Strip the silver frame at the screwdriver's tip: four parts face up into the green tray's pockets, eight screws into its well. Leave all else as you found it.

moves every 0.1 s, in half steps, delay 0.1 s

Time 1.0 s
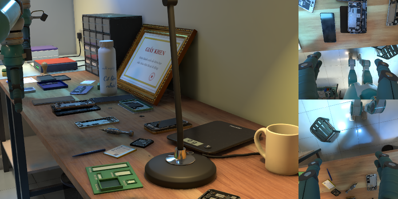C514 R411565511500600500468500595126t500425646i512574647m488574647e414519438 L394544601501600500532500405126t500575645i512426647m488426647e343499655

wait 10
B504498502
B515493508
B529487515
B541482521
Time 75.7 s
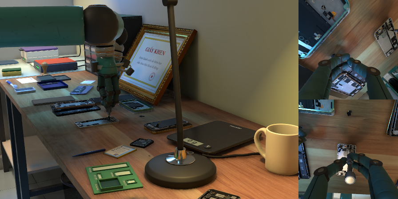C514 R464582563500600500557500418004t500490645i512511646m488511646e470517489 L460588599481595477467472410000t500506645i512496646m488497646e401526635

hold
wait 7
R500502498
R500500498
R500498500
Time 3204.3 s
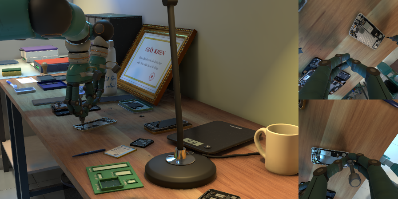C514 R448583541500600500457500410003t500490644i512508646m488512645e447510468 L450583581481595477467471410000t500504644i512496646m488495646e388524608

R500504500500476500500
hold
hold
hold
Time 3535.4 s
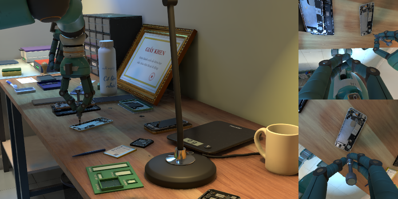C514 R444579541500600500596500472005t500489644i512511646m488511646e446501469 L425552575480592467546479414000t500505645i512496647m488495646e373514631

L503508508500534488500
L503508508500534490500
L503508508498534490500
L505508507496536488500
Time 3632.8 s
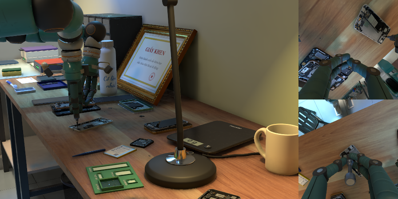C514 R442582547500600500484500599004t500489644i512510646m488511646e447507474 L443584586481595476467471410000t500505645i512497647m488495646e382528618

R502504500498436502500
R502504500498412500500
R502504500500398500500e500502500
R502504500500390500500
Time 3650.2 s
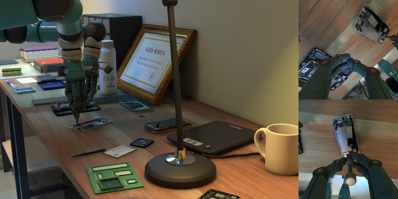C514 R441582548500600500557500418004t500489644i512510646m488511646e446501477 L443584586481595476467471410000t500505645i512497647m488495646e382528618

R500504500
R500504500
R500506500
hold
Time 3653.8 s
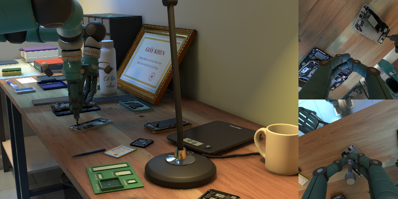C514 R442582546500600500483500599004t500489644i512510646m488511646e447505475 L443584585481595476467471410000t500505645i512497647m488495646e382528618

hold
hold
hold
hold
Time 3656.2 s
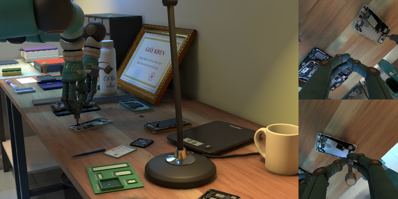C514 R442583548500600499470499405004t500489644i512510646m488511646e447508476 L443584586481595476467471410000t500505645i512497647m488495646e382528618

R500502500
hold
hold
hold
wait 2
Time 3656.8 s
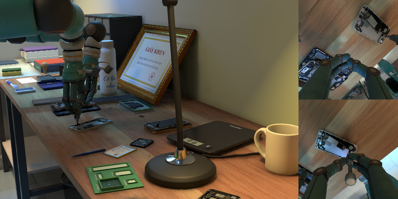C514 R442583548500600500472500404004t500489644i512510646m488511646e447508476 L443584586481595476467471410000t500505645i512497647m488495646e382528618

hold
R500498500
R500494500
hold
R500496500
hold
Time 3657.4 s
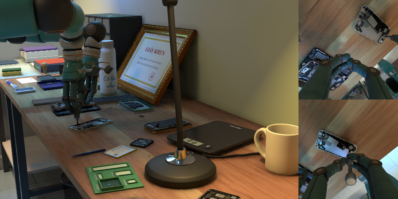C514 R442582548500600500472500404004t500489644i512510646m488511646e447508475 L443584586481595476467471410000t500505645i512497647m488495646e382528618

R500498502
R500500502
R500502500
R500504500
R500506500
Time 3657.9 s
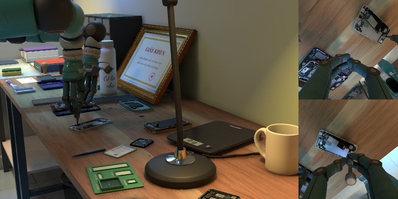C514 R442582548500600500472500404004t500489644i512510646m488511646e447508476 L443584586481595476467471410000t500505645i512497647m488495646e382528618

hold
R500504500
hold
hold
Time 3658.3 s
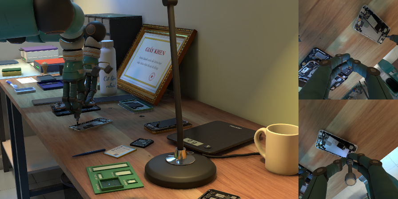C514 R442582548500600500472500404004t500489644i512510646m488511646e447508476 L443584586481595476467471410000t500505645i512497647m488495646e382528618

hold
hold
hold
hold
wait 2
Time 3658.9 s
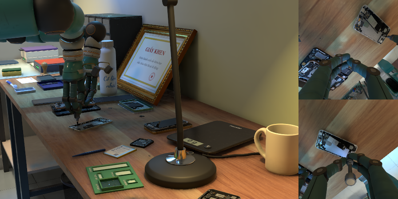C514 R442582548500600500472500404004t500489644i512510646m488511646e447508476 L443584586481595476467471410000t500505645i512497647m488495646e382528618

hold
hold
hold
R500500500
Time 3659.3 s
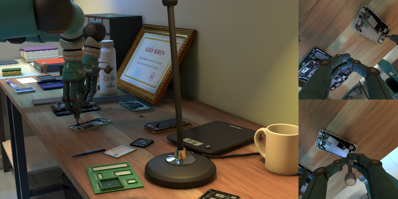C514 R442582548500600500472500404004t500489644i512510646m488511646e447508476 L443584586481595476467471410000t500505645i512497647m488495646e382528618

R500496500
hold
R498498500
hold
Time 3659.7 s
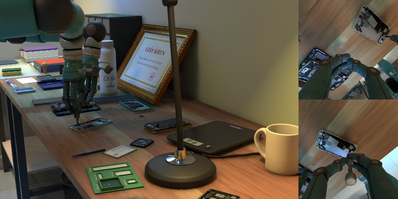C514 R442582548500600500472500404004t500489644i512510646m488511646e447508476 L443584586481595476467471410000t500505645i512497647m488495646e382528618

R500502500
R500504500
R500504500
R500504500
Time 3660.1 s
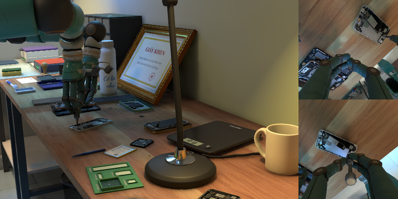C514 R442582548500600500472500404004t500489644i512510646m488511646e447508476 L443584586481595476467471410000t500505645i512497647m488495646e382528618

R500506500
hold
hold
R500504498
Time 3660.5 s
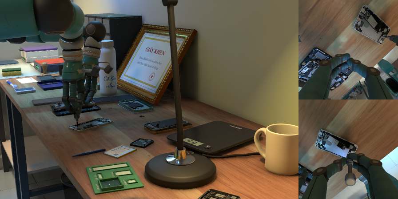C514 R442582549500600500472500404004t500489644i512510646m488511646e447509476 L443584586481595476467471410000t500505645i512497647m488495646e382528618

R500502498
hold
R500500500
R500496500
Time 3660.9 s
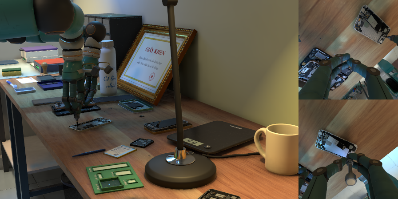C514 R442582548500600500472500404004t500489644i512510646m488511646e447508476 L443584586481595476467471410000t500505645i512497647m488495646e382528618

R500492500e498486502
R500488500e498486502
R500486500500506500500
R502492500500542500500
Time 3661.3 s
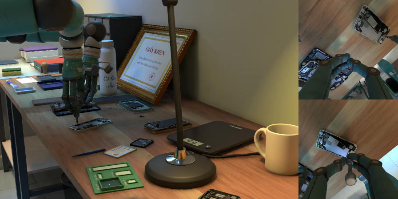C514 R442581548500600500472500404004t500489644i512510646m488511646e447507476 L443583586481595476467471410000t500505645i512497647m488495646e382528618

R504496499500580500500
R504500497500598500500e500494498
R502500498500602500500
R502500498500604500500
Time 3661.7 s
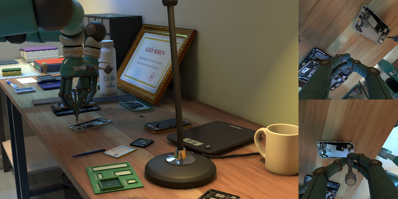C514 R442580548500600499424500435004t500489644i512510646m488511646e447506476 L443584585481595476467471410000t500505645i512497647m488495646e382528618

R502500498502604500500e499494496
R501500496500604500500
R499498496500602500500
R497500496500602500500e500494498
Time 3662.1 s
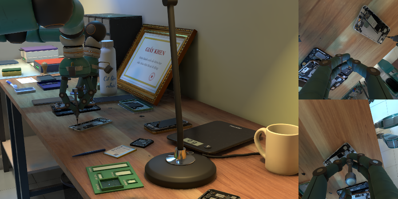C514 R443580548500600500400500496004t500489644i512510646m488511646e447505475 L443583586481595476467471410000t500505645i512497647m488495646e382528618

R500500498500602500500
R500500498500602500500
R498500498500604500500e498490502
R496500499500604500500
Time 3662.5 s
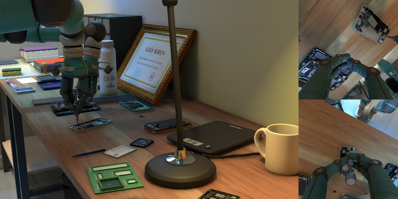C514 R442580547500600500431500573004t500489644i512510646m488511646e447503475 L443584586481595476467471410000t500505645i512497647m488495646e382528618

R496500499500602500500
R498500498500602500500
R498498500500596498500e498490502
R498500500500562500500
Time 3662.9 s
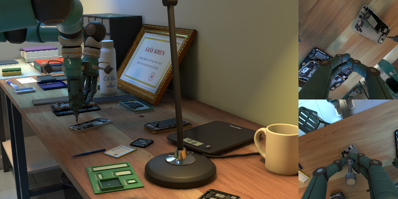C514 R442580547500600499500501600004t500489644i512510646m488511646e446502475 L443584586481595476467471410000t500505645i512497647m488495646e382528618

hold
R502500500500504500500
hold
R500500500
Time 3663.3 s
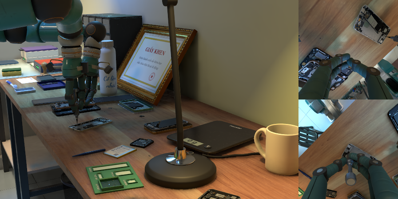C514 R442580547500600499518501598004t500489644i512510646m488511646e446502475 L443584586481595476467471410000t500505645i512497647m488495646e382528618

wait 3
R498500500
hold
Rt500520489m500483493
hold
hold
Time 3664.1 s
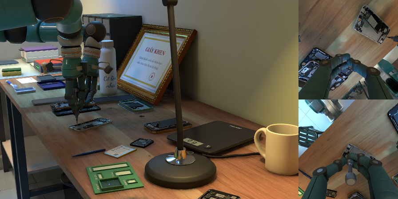C514 R441580547500600499518501598004t500489644i512510646m488511646e446502475 L443584586481595476467471410000t500505645i512497647m488495646e382528618

R500500500500542500500
R498500500500586500500
R496500501502604500500e499494504
R496500503502606500500
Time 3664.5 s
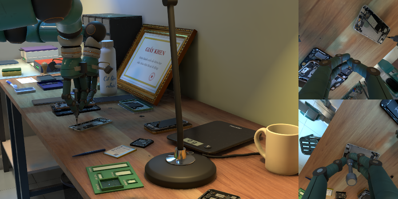C514 R441580547500600499555501584004t500489644i512510646m488511646e446501475 L443584586481595476467471410000t500505645i512497647m488495646e382528618

R498500502500608500500
R499500504500606500500e497488509
R501500504500606500500
R501498504500606500500
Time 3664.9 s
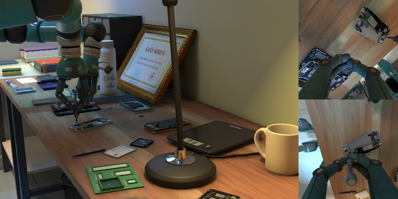C514 R440580547500600499595501530004t500489644i512510646m488511646e446500476 L443584586481595476467471410000t500505645i512497647m488495646e382528618

R500500502500606500500
R502500502502606498500e497488507
R503500504502606500500
R501500504500598500500
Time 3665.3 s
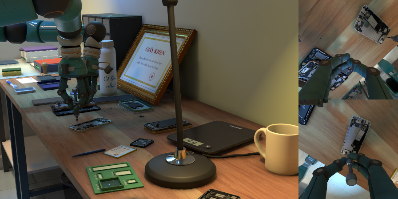C514 R441580548500600500589500454004t500489644i512510646m488511646e446499477 L443584586481595476467471410000t500505645i512497647m488495646e382528618

R500506500500564500500
R500508500
R500510498
R500510500
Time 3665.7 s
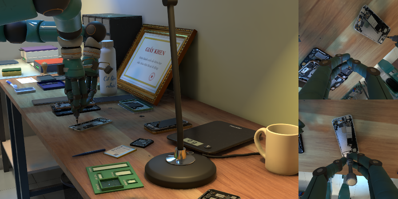C514 R441581548500600500558500418004t500489644i512510646m488511646e446498478 L443584586481595476467471410000t500505645i512497647m488495646e382528618

R500508500
hold
R500504500
R500506500
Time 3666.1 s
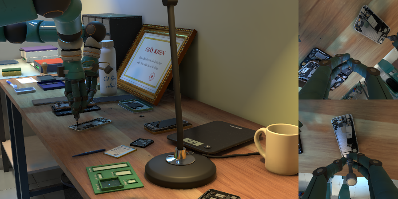C514 R441582548500600500558500418004t500489644i512510646m488511646e446499478 L443584586481595476467471410000t500505645i512497647m488495646e382528618

hold
hold
hold
hold
